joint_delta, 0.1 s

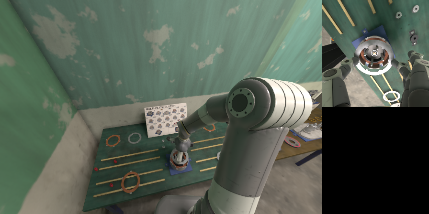R joints 23 19 30 135 -27 35 30, 428 34 128, 0 0 -100, 96 -29 -1, 92, tips 0 -60 176, 30 97 176, 0 55 178, -30 95 176. Torso joints 804. Base. Camera 26 159 865, 78 2 -63, 3 -100 0

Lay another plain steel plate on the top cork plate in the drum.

R491505492502492490514485t500507500i500500500m500489499r500500500 B500500500
